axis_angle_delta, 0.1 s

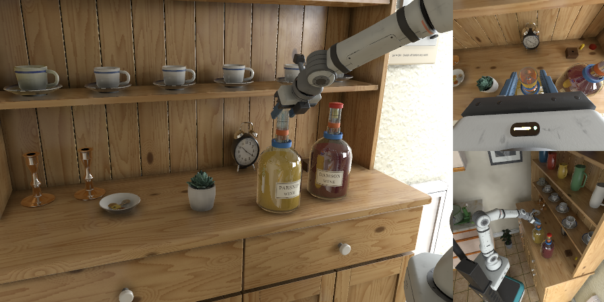R 519 -294 290, 48 -60 -65, -78 -63 0, 47. Base. Camera 340 780 521, 30 -90 -31, -95 -31 1

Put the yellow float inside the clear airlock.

position: 0.0 0.0 0.4
